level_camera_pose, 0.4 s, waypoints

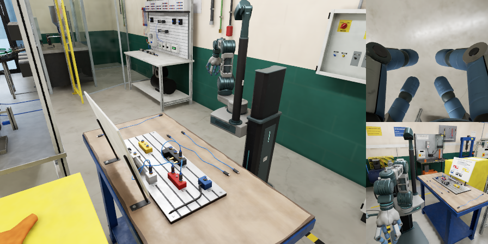R 266 517 2099, -9 96 26, -46 19 -87, 39, tips 0 -29 157, 29 0 157, 0 29 157, -30 0 158. Base. Camera 706, 0 43 90, 100 1 0
R566629775491596526454519413039t500500500i500500500m500500500r500500500 B500500500

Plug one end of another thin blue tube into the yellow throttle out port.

R566629775492596526454519413040 B516501594
